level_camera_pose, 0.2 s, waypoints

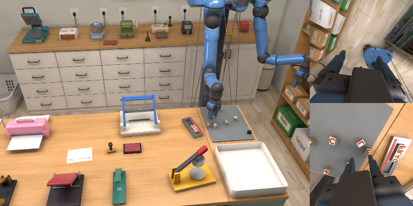R 384 1183 1440, -1 100 0, -76 -1 -65, 42. L 1108 1165 1806, 0 100 0, -90 0 -44, 94. Base. Camera 1266, 0 60 80, 100 0 0
R596796610499600500424499435042 L777791702500600500410500456094 B500500500

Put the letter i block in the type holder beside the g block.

R610796614499600500434499425042
